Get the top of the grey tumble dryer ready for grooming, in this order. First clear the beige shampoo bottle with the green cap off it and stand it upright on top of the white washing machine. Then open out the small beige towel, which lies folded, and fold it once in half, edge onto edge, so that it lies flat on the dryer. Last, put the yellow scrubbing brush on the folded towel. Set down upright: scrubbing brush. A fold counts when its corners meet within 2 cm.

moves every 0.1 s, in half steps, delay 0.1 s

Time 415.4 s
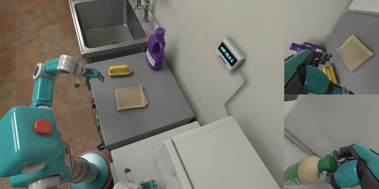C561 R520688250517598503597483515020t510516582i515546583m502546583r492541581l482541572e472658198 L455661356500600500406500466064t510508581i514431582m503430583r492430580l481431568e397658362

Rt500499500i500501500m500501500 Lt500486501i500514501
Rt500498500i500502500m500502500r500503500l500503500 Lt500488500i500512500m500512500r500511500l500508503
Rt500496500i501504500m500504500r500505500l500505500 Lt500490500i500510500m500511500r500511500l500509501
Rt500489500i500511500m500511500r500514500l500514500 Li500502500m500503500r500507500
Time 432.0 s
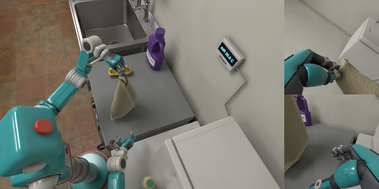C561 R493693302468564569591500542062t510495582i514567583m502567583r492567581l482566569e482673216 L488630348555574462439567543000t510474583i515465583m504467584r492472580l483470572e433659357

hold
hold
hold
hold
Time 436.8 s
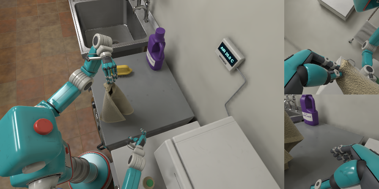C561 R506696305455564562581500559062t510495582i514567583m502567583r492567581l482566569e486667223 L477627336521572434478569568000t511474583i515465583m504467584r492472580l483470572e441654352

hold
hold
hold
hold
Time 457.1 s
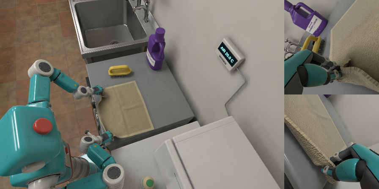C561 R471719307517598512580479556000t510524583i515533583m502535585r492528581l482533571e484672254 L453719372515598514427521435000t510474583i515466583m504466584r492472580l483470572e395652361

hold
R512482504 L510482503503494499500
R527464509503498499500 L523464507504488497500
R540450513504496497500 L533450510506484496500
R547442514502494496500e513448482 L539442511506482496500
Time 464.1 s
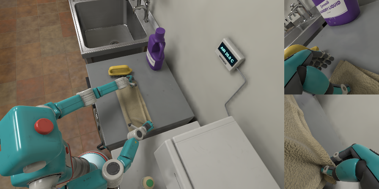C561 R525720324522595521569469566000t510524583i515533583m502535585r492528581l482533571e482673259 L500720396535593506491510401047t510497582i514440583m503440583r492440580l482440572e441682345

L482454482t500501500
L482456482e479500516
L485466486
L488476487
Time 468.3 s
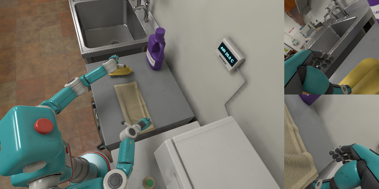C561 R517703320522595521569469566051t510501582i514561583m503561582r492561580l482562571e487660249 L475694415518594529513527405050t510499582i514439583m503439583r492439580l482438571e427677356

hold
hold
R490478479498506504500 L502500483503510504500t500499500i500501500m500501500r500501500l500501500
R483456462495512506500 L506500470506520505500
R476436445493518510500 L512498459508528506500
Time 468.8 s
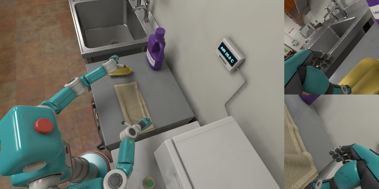C561 R516702319522595521570470565051t510501582i514561583m503561582r492561580l482562571e487659248 L476695414518594529510528404049t510499582i514439583m503439583r492439580l482439571e426678356

R470428436492524512500e497438461 L515500452509534509500
R467428428489524513500 L516500450509536509500e478504505
R467434423490522511500 L518500451509536509500
R462440419494518508500 L517502453509536509500
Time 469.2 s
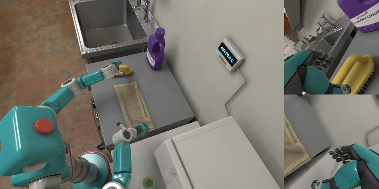C561 R511688307517598512581480555051t510501582i514561583m503561582r492561580l482562571e487647239 L479695405519593531486534407048t510498582i514440583m503440583r492440580l482441572e420680357

R460446415496516507500 L518502451511536510500
R461450413496516507500 L518500451511536510500
R461454413496516507500 L517500453509536509500
R462458419497514505500 L516502454509536509500
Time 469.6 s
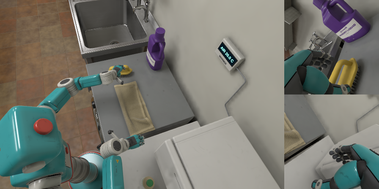C561 R502675287512599506589487543051t510501582i514561583m503561582r492561580l482562571e482638221 L484696394521592533457539419048t510498582i514440583m503440583r492440580l482441572e416681358

R465462427497514505500 L517502453509536509500
R473470442498510504500 L517502453511536510500
R479478456498508504500 L519504453511536510500
R487488476 L521504454509536509500
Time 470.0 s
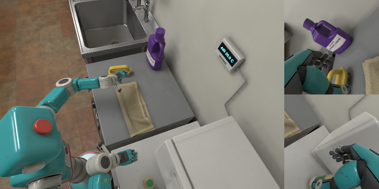C561 R495668273509600504593490535051t510501582i514561583m503561582r492561580l482562571e476637211 L488696385524591534434540437048t510498582i514440583m503440583r492440580l482441572e414681358

L520504456509536509500
L520506456509536509500
L520508456509536509500
L521508453509536509500
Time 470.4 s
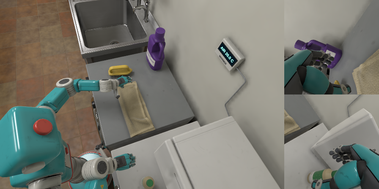C561 R494667271508600503594491534051t510501582i514561583m503561582r492561580l482562571e476637210 L492697377526591533419539456048t510498582i514440583m503440583r492440580l482441572e415681358

L522508451511536510500
L522508451511536510500
L524510452509536509500
L525512450509536509500
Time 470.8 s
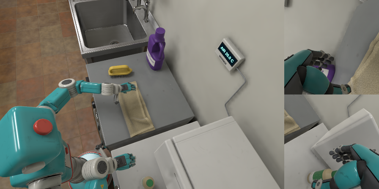C561 R494667271508600503594491534051t510501582i514561583m503561582r492561580l482562571e476637210 L498700367528590533408535482048t510498582i514440583m503440583r492440580l482441572e418682357

L526514453509536509500
L526514453509536509500
L526514453509536509500
L526514453511536510500
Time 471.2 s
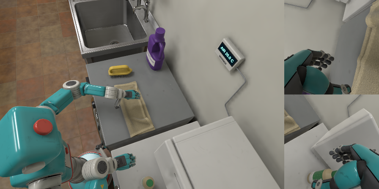C561 R494667271508600503594491534051t510501582i514561583m503561582r492561580l482562571e476637210 L504703357530590531405529510048t510498582i514440583m503440583r492440580l482441572e423682356

L526516453511536510500
L526516453509536509500
L527514455509536509500
L527514455509536509500
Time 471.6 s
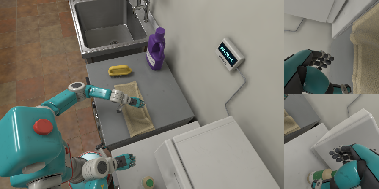C561 R494667271508600503594491534051t510501582i514561583m503561582r492561580l482562571e476637210 L510706347532590530409520536048t510498582i514440583m503440583r492440580l482441572e430682353

L525516454509536509500
L525516454509536509500
L524514456509534509500
L520510461510530507500
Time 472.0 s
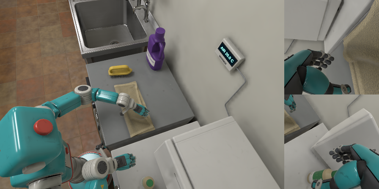C561 R494667271508600503594491534051t510501582i514561583m503561582r492561580l482562571e476637210 L516710338533590527421511560048t510498582i514440583m503440583r492440580l482441572e438681348

L515508470506524505500
L506504483503514504500
hold
hold
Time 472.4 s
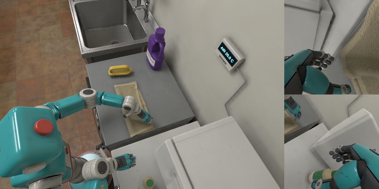C561 R494667271508600503594491534051t510501582i514561583m503561582r492561580l482562571e476637210 L520712331534591525432505574048t510498582i514440583m503440583r492440580l482441572e445680343

hold
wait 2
R497498501 L495500502
hold
R497498501
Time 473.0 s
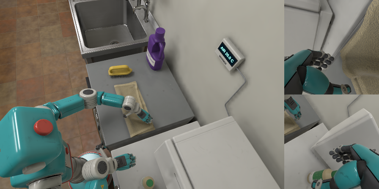C561 R494667271508600503594491534051t510501582i514561583m503561582r492561580l482562571e476637210 L520712332534591525432505573048t510498582i514440583m503440583r492440580l482441572e444680343

hold
hold
L498510499
L496522498
L497530496
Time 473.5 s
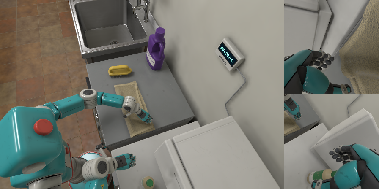C561 R494667271508600503594491534051t510501582i514561583m503561582r492561580l482562571e476637210 L520715332534591525432505573048t510498582i514440583m503440583r492440580l482441572e444681343

L497534496
L497530496
L496518498
L495508497
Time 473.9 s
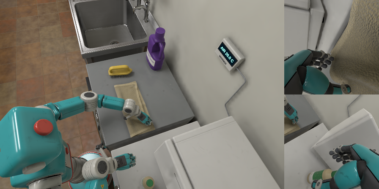C561 R494667271508600503594491534051t510501582i514561583m503561582r492561580l482562571e476637210 L520721331534591525432505574048t510498582i514440583m503440583r492440580l482441572e445683341

hold
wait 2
L496498500t500495500i500506500m500505500r500505500l499504500
L495498502l499504500
Lt500495500i500505500m500505500r500505500l500503500
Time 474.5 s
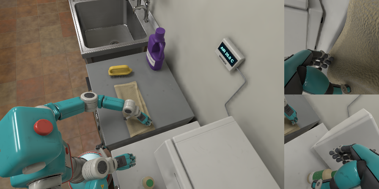C561 R494667271508600503594491534051t510501582i514561583m503561582r492561580l482562571e476637210 L520721331534591525432505573046t510497582i514441583m503441583r492441580l482443573e445684340

L493498501t500496500i500505500m500505500r500505500l500499499
L492498503t500496500i500505500m500505500r500505500l500498498
L492498503t500496500i500505500m500505500r500505500l499497499
L493498501t500496500i500505500m500505500r500505500l499494498
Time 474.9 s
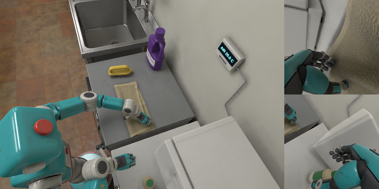C561 R494667271508600503594491534051t510501582i514561583m503561582r492561580l482562571e476637210 L520721332534591525432505573033t510491582i514449583m503448583r492448580l483447573e444684341

L493498501t500496500i500505500m500505500r500505500
L492498503t500496500i500505500m500505500r500505500
L492498503t500495500i500505500m500505500r500505500l500499500
L494498504t500495500i500505500m500505500r500505500
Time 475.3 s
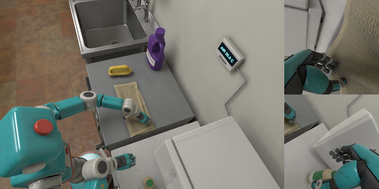C561 R494667271508600503594491534051t510501582i514561583m503561582r492561580l482562571e476637210 L519721332534591525432505573022t510487582i514455583m503454583r492454580l482441572e443684342

L494498504t500495500i500505500m500505500r500505500
L492498503t500495500i500505500m500505500r500505500
Lt500496500i500505500m500505500r500505500
L493498501t500495500i500505500m500505500r500505500
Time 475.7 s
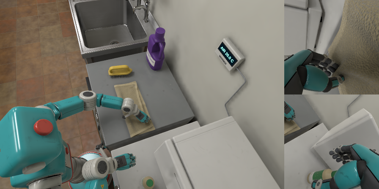C561 R494667271508600503594491534051t510501582i514561583m503561582r492561580l482562571e476637210 L518721333534591525432505573011t510481582i514460583m503460583r492460580l482441572e443684342

L492498503t500495500i500506500m500505500r500505500
Lt500495500i500506499m500505500r500505500
L495496502t500493499i500507498m500506499r500506500
L496490503t500492499i500507498m500507499r500506500
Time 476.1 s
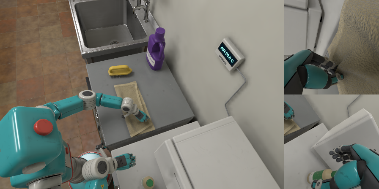C561 R494667271508600503594491534051t510501582i514561583m503561582r492561580l482562571e476637210 L517721334534591525432505573004t510478583i514465583m503465584r492467581l482441572e442684343

L499482502t500491498i500504498m500503498l500501500
L503478504t501483494i499509497m500505497
L505476507t502474489i498513494m501508495l500502500
L513482511t503472487i498514493m501509495
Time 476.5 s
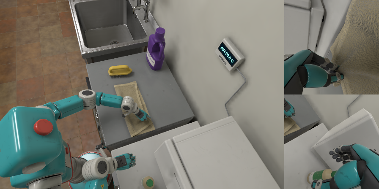C561 R494667271508600503594491534051t510501582i514561583m503561582r492561580l482562571e476637210 L518718335534591525432505573002t510477583i515466583m502466584r492472581l482442572e443682343

L517490511l500502500
L516494508i498515493l500502500
L511496505
Ll500502500
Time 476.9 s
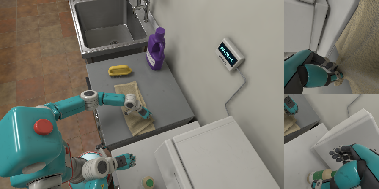C561 R494667271508600503594491534051t510501582i514561583m503561582r492561580l482562571e476637210 L522716337534591525432505573001t511476583i514465583m504466584r492472581l482444572e446680341

Lt502474487
Ll500502500
hold
Ll500502500
hold
Ll500502500
hold
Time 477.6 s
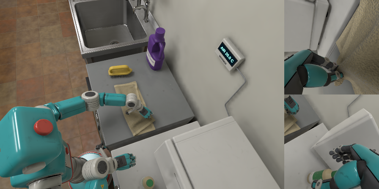C561 R494667271508600503594491534051t510501582i514561583m503561582r492561580l482562571e476637210 L523716338534591525432505573001t511476583i514465583m505466584r492472581l482449572e447680340

Ll500502500
hold
Ll500502500
hold
L495498497502504496500l500502500
L493502496505512494500
L493504496506520492500l500502500
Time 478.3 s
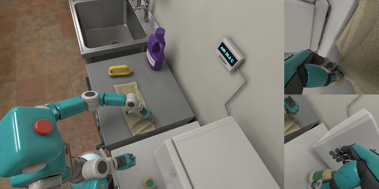C561 R494667271508600503594491534051t510501582i514561583m503561582r492561580l482562571e476637210 L523716337536590525434505575001t511476583i514465583m505466584r492472581l481452572e447680340

L494506495507528490500
L494508495510530489500
L493510496510528489500l500501500
L493514496506522492500
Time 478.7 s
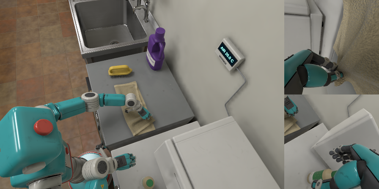C561 R494667271508600503594491534051t510501582i514561583m503561582r492561580l482562571e476637210 L523718337547585523450504587001t511476583i514465583m505466584r492472581l481453572e447681339

L493516496l501501500
L492516498l501501500
L494512499
L495508497l500501500
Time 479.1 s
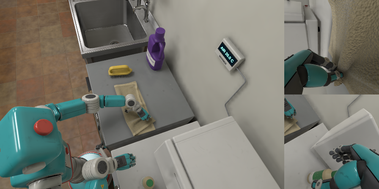C561 R494667271508600503594491534051t510501582i514561583m503561582r492561580l482562571e476637210 L522722337550584521457504590001t511476583i514465583m505466584r492472581l482455572e447683338

hold
L494500499
Ll500501500
hold
L494500499499502497500t501478490i498512495m499507496r499497501l500499500
L495500497496504496500t499496498i500497500m498494500r498484503l500494501
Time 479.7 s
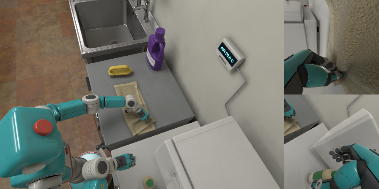C561 R494667271508600503594491534051t510501582i514561583m503561582r492561580l482562571e476637210 L522723336550584521457504590001t511476583i514465583m505466584r492472581l482456572e448683337

L495500497494506495500t498517500i499481501m499481500r499471501l499484500
L496500496493508496500t498525499i498474500m498475498r501472499l498484499
L497500492495506497500t500528498i499472497m499479498r501481498l500489498
L498498490496504498500t501522496i497477495m499488498r501490498l501495498
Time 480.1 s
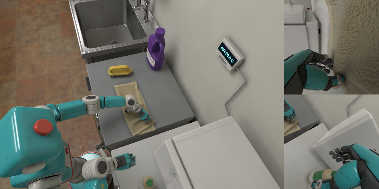C561 R494667271508600503594491534051t510501582i514561583m503561582r492561580l482562571e476637210 L523723336553583516461508592026t509487583i515452584m503449584r490447583l480442572e449683336

L496496491t501516496i497485495
L495496493501502498500i499497499
L495496493t501504499i501505502
L497496492502500501500t501500500i502507503
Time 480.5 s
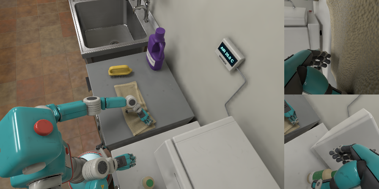C561 R494667271508600503594491534051t510501582i514561583m503561582r492561580l482562571e476637210 L523723334555583513463509592064t510509579i512431580m502437582r491437581l482438571e450683335

L497498492504500502500t501497501i501505502
L496496491t501495501
L496496491502500501500t501494501
L496498491502500501500t501495501
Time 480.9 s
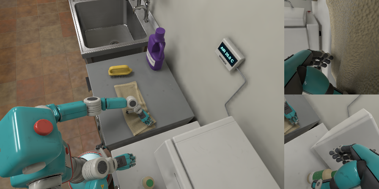C561 R494667271508600503594491534051t510501582i514561583m503561582r492561580l482562571e476637210 L524723333554583515463508593061t510508580i514437583m502437582r491437581l482438571e450682334

L496498491502500501500t500496501
L496496491502502501500
L496496491502502501500t500498500
L496498491t500498500
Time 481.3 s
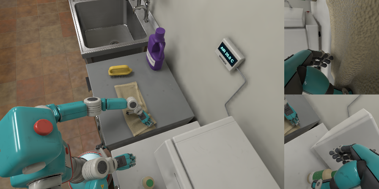C561 R494667271508600503594491534051t510501582i514561583m503561582r492561580l482562571e476637210 L524723332553583516463506593055t510503581i514437583m502437582r491437581l482437571e451682333

L496498491502500501500
Lt501498500
L496492496
L495486497t501498501
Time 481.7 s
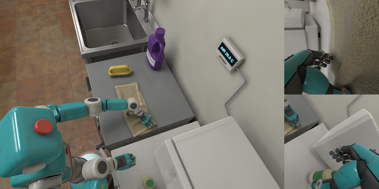C561 R494667271508600503594491534051t510501582i514561583m503561582r492561580l482562571e476637210 L525723331553583516464505593054t510501581i514437583m502437582r491437581l482437571e451682333

L492474498t500499501
L487464500t499500501
L479454501t499501500e479490537
L476450504
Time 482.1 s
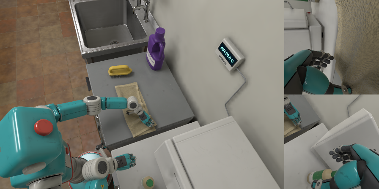C561 R495667271508600503594491534051t510501582i514561583m503561582r492561580l482562571e476637210 L524719331553583516464505593053t510500582i514437583m502437582r491437581l482437571e449682336

L476454504t500501500
L479464501
L487476500
hold
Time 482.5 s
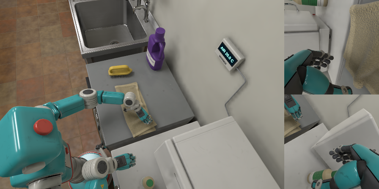C561 R494667271508600503594491534051t510501582i514561583m503561582r492561580l482562571e476637210 L520710331553583516464505593054t510501582i514437583m502437582r491437581l482437571e444680343

hold
hold
hold
L496508503t500495500i500506500m500506500r500505500l500505501
L496518507499498497500r500509500
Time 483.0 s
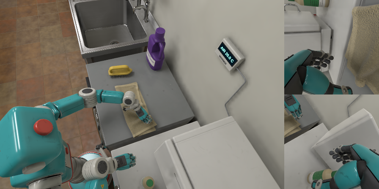C561 R494667271508600503594491534051t510501582i514561583m503561582r492561580l482562571e476637210 L520709331553583516464505593054t510501582i514438583m502437582r491438581l482438571e444680344

L499528511497496496500t500495500i500505500m500505500r500504500l500505501
L500532513496494496500t500495500i500505500m500505500r500504500l500503500
L499534511t500497500i500501500m500502500l500501499
L497534510498496499500t500493500i500504500m500502500l500499499
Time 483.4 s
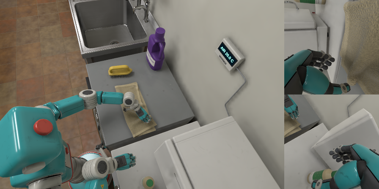C561 R494667271508600503594491534051t510501582i514561583m503561582r492561580l482562571e476637210 L521714334554583516461507592042t510495582i514444583m502444582r491444581l482446573e444682343

L497530505498498499500t500498500i500501500m500502500l499498499
L496526500t500492499i500505500l499498498
L496518498t500501500i501500500m500501500
L496512498i500499500l500498499
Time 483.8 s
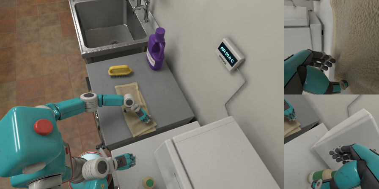C561 R494667271508600503594491534051t510501582i514561583m503561582r492561580l482562571e476637210 L521722335554582516460509591031t510489582i514448583m502447582r491446581l482447573e445684339

Li500498500
hold
hold
L494500499
L496502500502498501500
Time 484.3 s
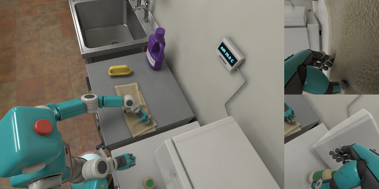C561 R494667271508600503594491534051t510501582i514561583m503561582r492561580l482562571e476637210 L521723335554582516460509591034t510491582i514447583m502447582r491446581l482445572e446685339

hold
hold
L495498497t501502500
hold
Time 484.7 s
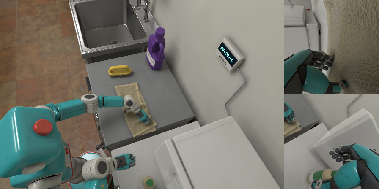C561 R494667271508600503594491534051t510501582i514561583m503561582r492561580l482562571e476637210 L521723335554582517459508591034t510491582i514447583m502447582r491446581l482445573e446685338

hold
L496500496503504499500t501508500i500494500m500494500r500495500l500496499
L496500491503508499500t501521498i500481498m500483500r500486500l499487495
L496500489503510499500t502523496i500479497
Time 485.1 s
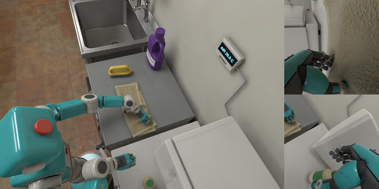C561 R494667271508600503594491534051t510501582i514561583m503561582r492561580l482562571e476637210 L521724335554582517460507592036t509492582i514446583m502446582r491445581l482444572e446685338

L496498491503510499500t502520494i500483495r500490499
L495498493503512499500t503512495i500493497
L493498492501512498500i500501501
L493498492501512498500t502501500i500505503
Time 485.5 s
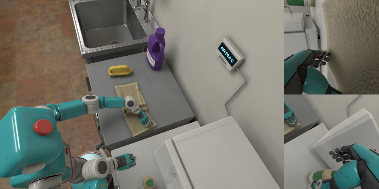C561 R495667271508600503594491534051t510501582i514561583m503561582r492561580l482562571e476637210 L521724333556582514468505595064t510515578i514425579m502430582r491431580l481432568e447684337

L493498492501510498500t502497501
L491496491501510498500t502495502
L491496491501510498500t502493503i501503501
L492498494501510498500t502493503
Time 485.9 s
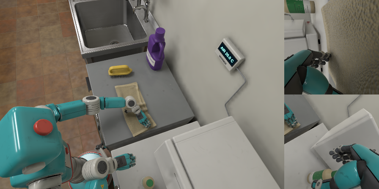C561 R494667271508600503594491534051t510501582i514561583m503561582r492561580l482562571e476637210 L521724332558581510476505597064t512515578i513430582m502430582r491430580l481432568e448684336

L494498495t500492503
L494498495502504501500t500492502
L495498497t500492502
L494492499500500500500t501493501i501500500
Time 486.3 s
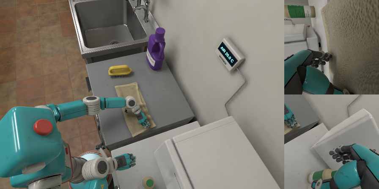C561 R494667271508600503594491534051t510501582i514561583m503561582r492561580l482562571e476637210 L521724331558581508481504598064t511506581i514431582m502430582r491430580l481432568e449683335

L492482498t501495501
L489470499
L485458499t500503500i500499500
L479450501t499506499
